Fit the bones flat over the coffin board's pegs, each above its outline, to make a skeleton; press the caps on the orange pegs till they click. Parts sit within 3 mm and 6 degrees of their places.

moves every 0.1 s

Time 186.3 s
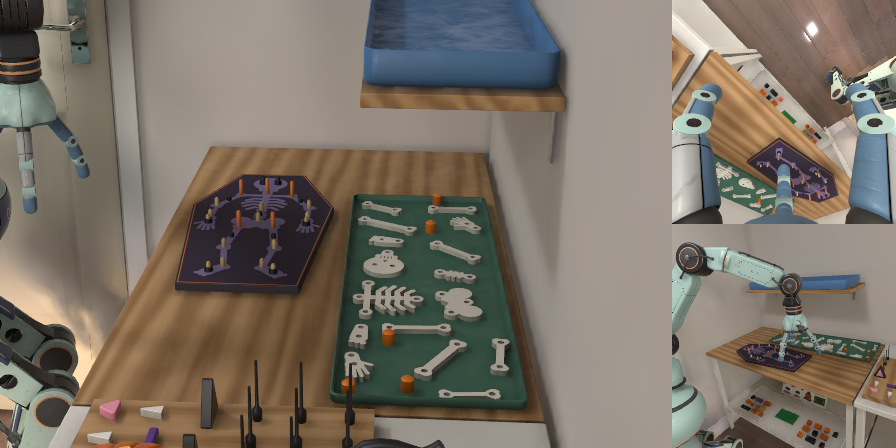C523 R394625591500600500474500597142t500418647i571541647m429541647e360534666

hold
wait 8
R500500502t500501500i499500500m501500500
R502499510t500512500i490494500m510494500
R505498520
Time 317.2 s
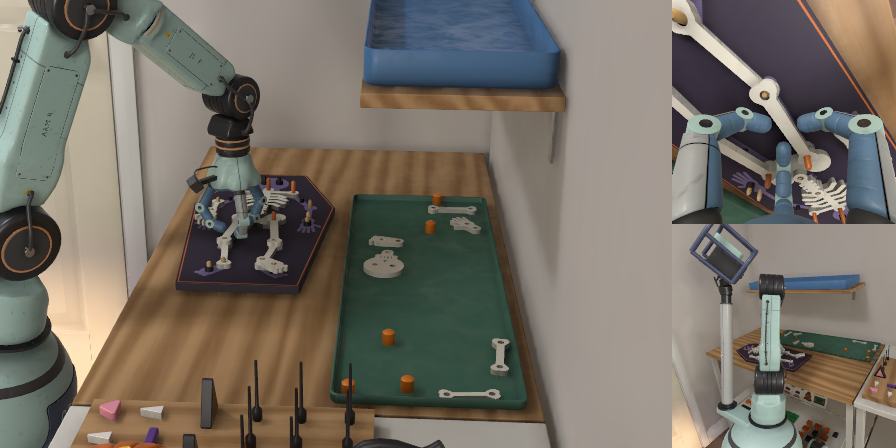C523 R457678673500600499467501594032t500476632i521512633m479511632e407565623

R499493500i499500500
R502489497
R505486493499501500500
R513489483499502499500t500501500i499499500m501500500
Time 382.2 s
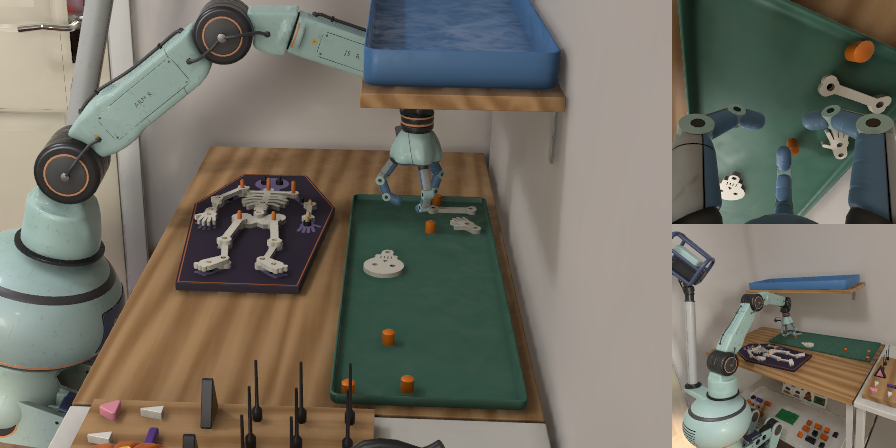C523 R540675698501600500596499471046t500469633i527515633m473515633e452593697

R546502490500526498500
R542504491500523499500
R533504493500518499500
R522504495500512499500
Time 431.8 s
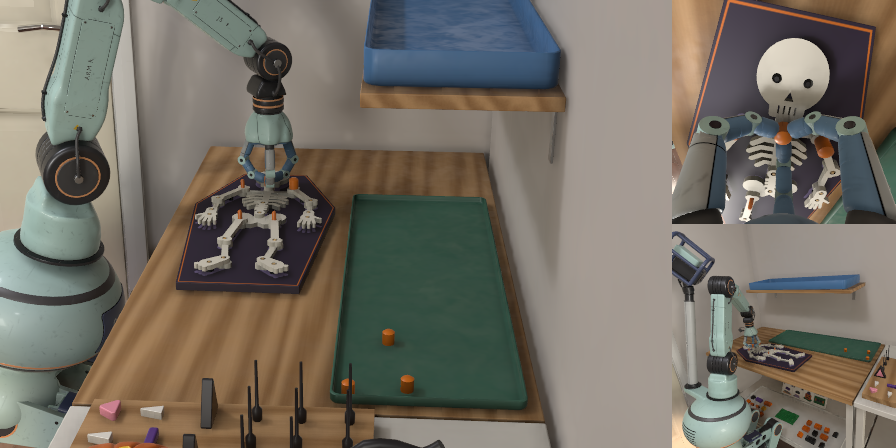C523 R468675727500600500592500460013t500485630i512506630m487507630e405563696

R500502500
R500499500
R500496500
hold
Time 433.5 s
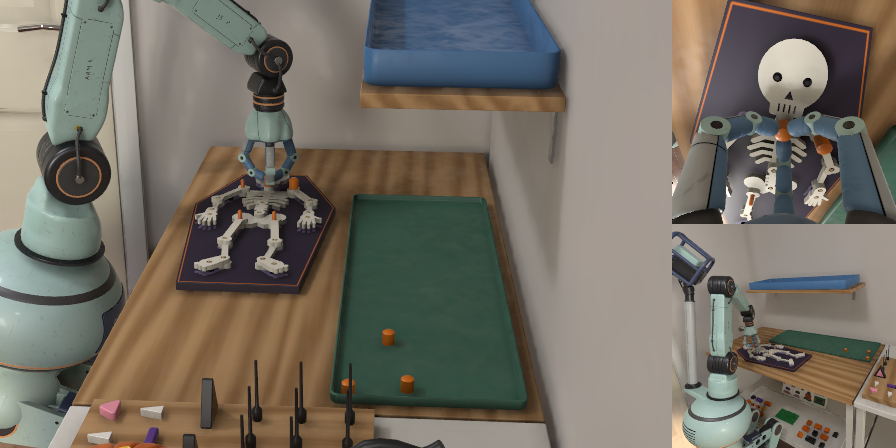C523 R468674727499600500592501460013t500485632i512506632m487507632e404563695

R500495500t500502498m504498497
R500495500i497499497
R500495500t500502499m504498497
Ri499499499m502499498
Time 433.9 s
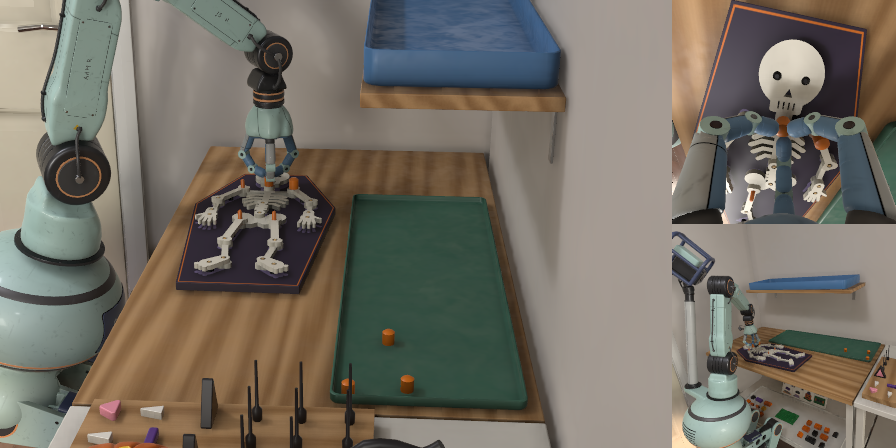C523 R468672727500600500592501460013t500485632i511506632m487507632e403563695

Rt500501500
Rm501499499
hold
Ri500499500
R499501500
R499502500t500500499i500500501
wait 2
Ri500500499m501500500
Rt500498501i501501500m499501501
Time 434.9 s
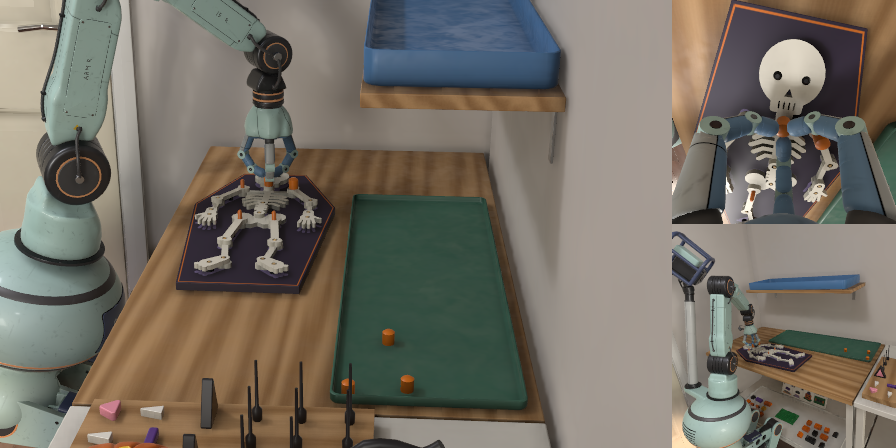C523 R468672727499600500592501460013t500485632i512506632m487507631e403563695

Rt500496501i504503500m496503501
Rt500494501i506504501m495503501
Ri506504501m495503501
hold
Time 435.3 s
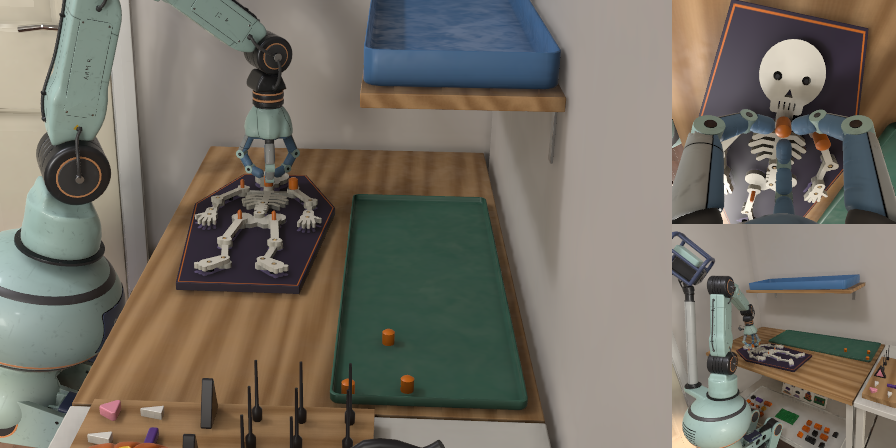C523 R468673727499600500592501460024t500479633i517510632m483510633e403563695

hold
hold
R500499500
R500496500
R501492499
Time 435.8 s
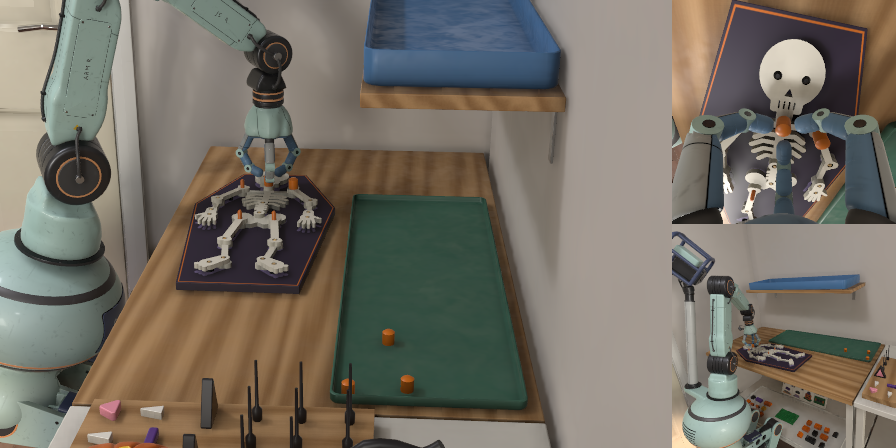C523 R468672727499600500592501460027t500479633i519511633m481511633e403563695

R504490494
R508490487t500499500
R514493475
R520498464
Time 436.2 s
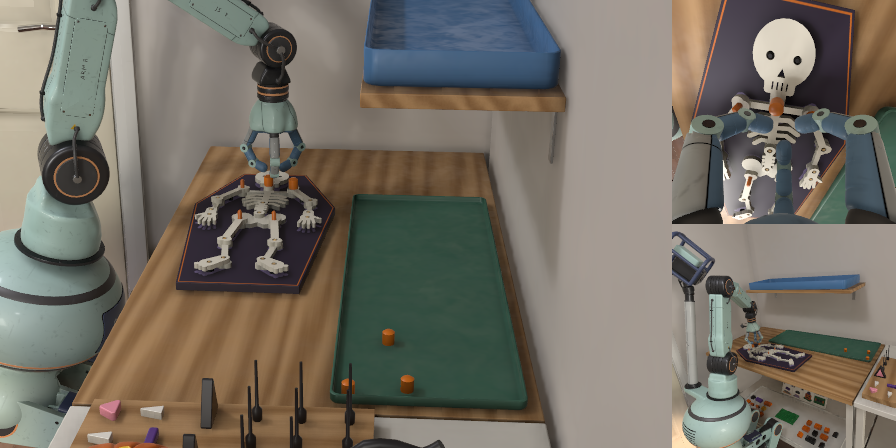C523 R471668721499600500592501460028t500478633i519511633m481511633e401562695

R524505460
R525510458
R525512457499501499500
R524512457
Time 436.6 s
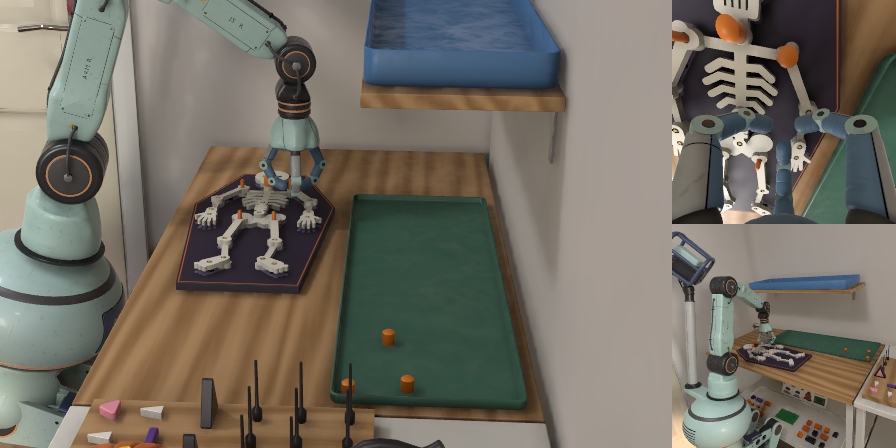C523 R482671703499600501592501460028t500478633i519511633m481511633e409564696

R525508456
R526503456
R526501456
R526502455
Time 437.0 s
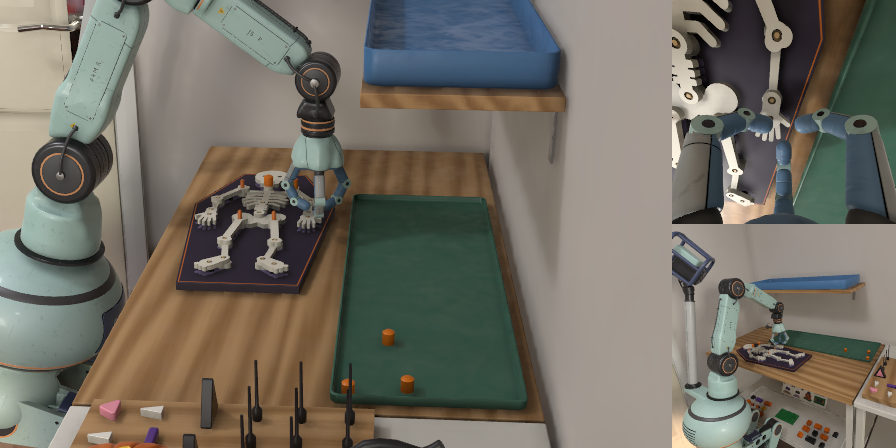C523 R494673684500600500591501460028t500478633i519511633m481511633e419568694

R526504455500501500500
R525506457
R526504456
R525501457499500499500
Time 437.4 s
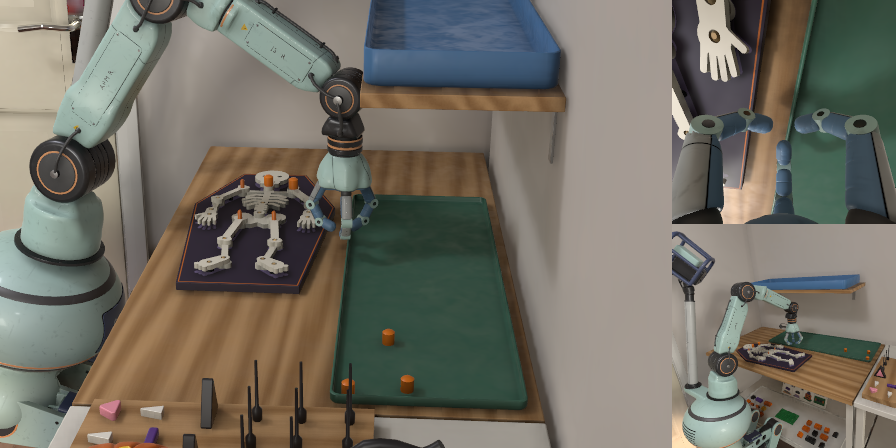C523 R505675664499600501591501459028t500478633i519511633m481511633e431575687

R525501456
R525501456
R525500458499501499500
R522500461
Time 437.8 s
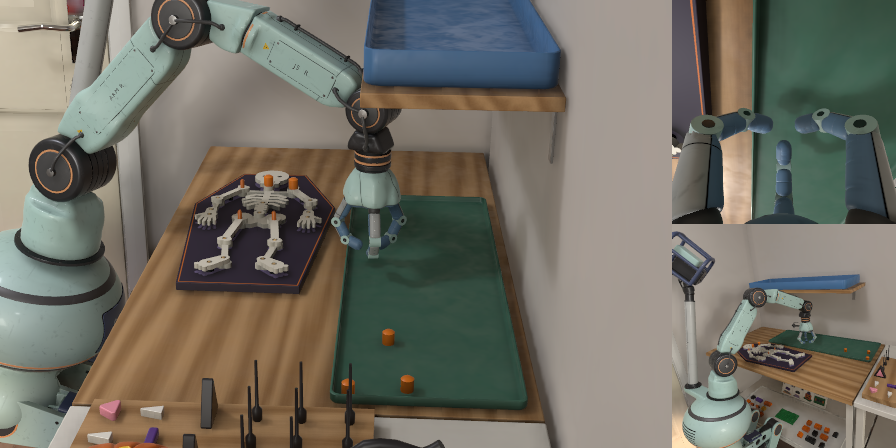C523 R517675645500600501591501458028t500478633i519511633m481511633e442585678

R517501470
R512501480
R506500491
hold
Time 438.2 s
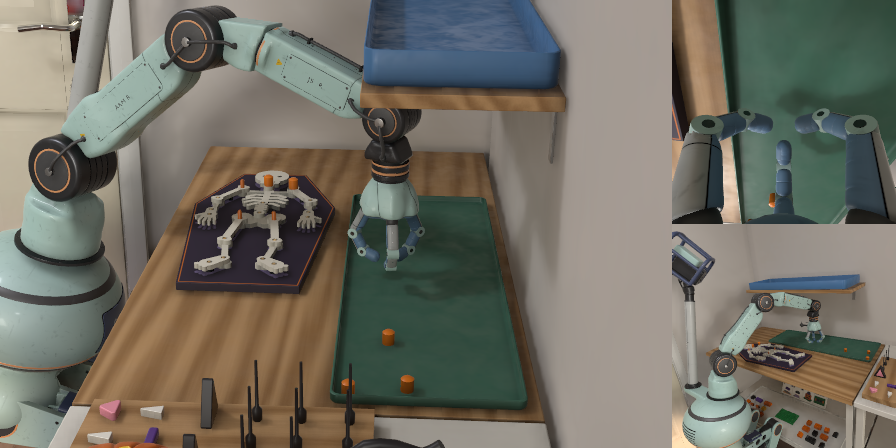C523 R522675636500600500591500458028t500478633i519511633m481511633e447591673

R500499500
hold
R500500500
B500497500
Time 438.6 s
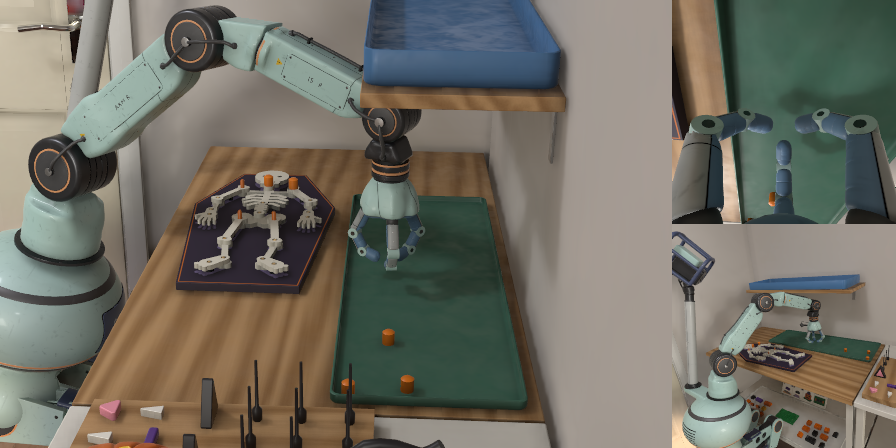C523 R522675636500600500591500458028t500478633i519511633m481511633e447591673

B500492500
B500487500
B500482500
B500478500
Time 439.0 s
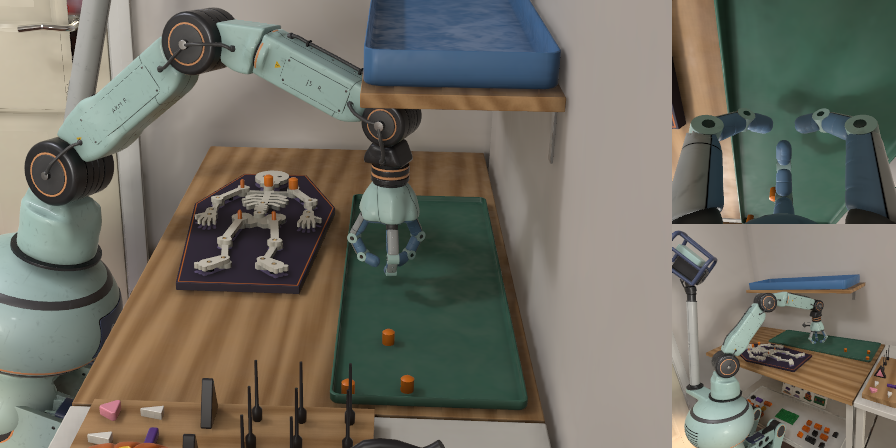C523 R522675629500600500591500458028t500478633i519511633m481511633e446591668

B499474500
B499470500
B500467500
B500466500
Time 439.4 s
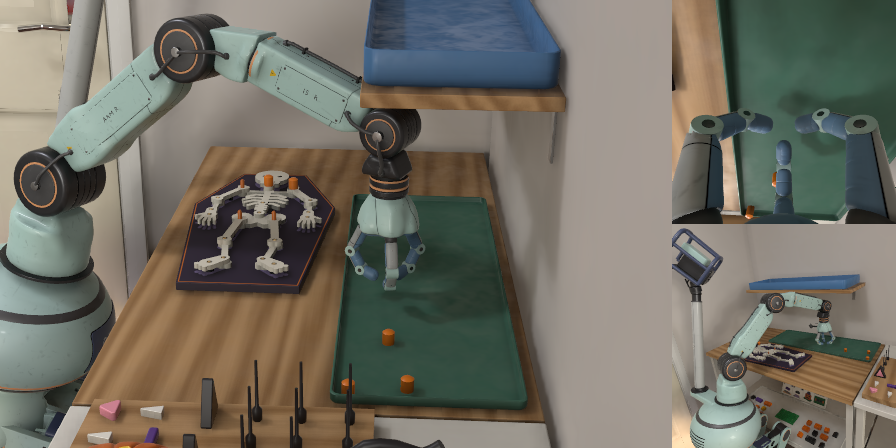C523 R521675616500600500591500458028t500478633i519511633m481511633e446591655

B500465499
B499464499
B499464500
B500465500
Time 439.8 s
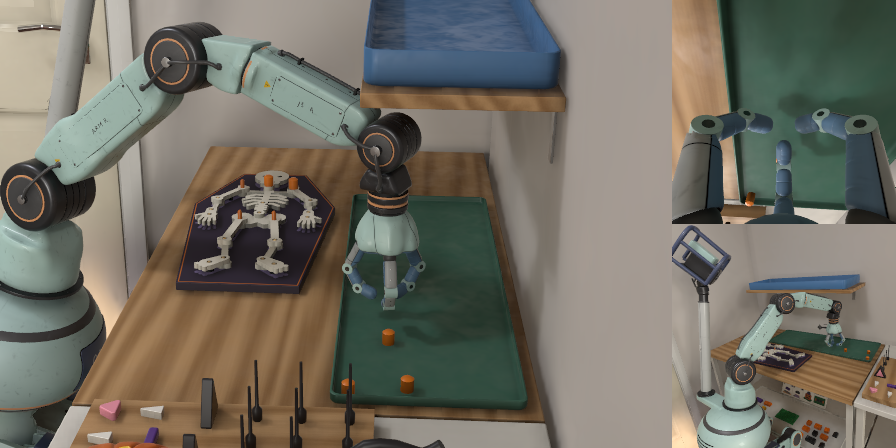C523 R520675599500600500591500458028t500478633i519511633m481511633e445591639

B500468500
B500471500
B499474500
B499478500
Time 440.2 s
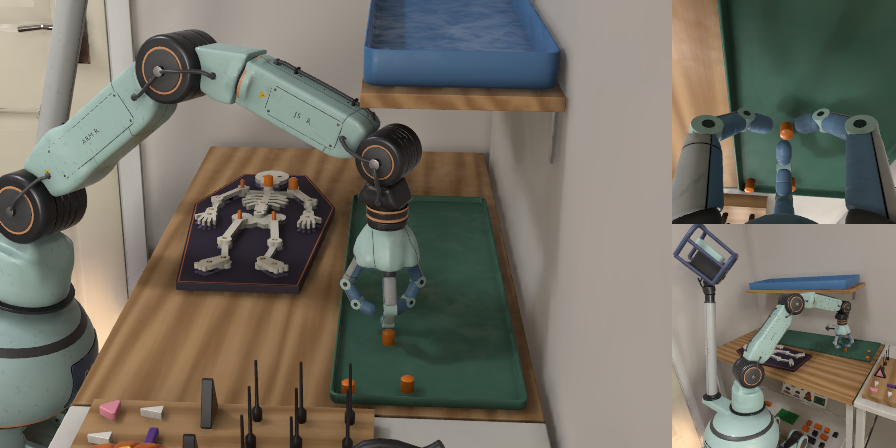C523 R519675587500600500591500458028t500478633i519511633m481511633e444591626

B500482500
B500487500
B500492500
hold
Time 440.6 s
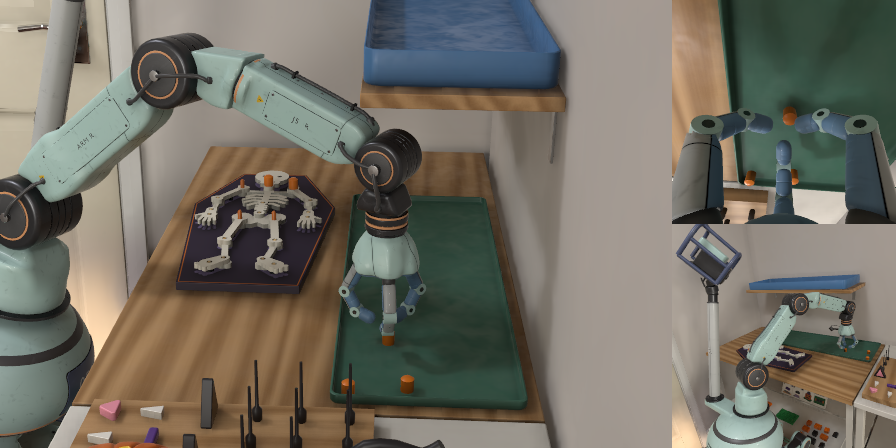C523 R519675582500600500591500458028t500478633i519511633m481511633e443591620

hold
hold
hold
hold
R503501502
